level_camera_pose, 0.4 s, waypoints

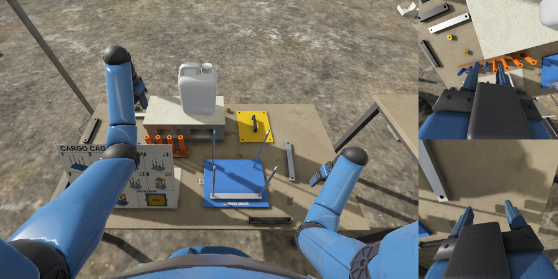R 490 779 324, 0 100 -1, 100 0 -3, 73. L -290 553 585, -1 99 15, 89 8 -45, 40. Base. Head 0 54. Camera 830, 0 81 58, 100 0 0
R623695331500600499600500497073 L428638396499599515589508455040 B500500500 E500500

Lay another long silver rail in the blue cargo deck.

R607688369500600500599500488046
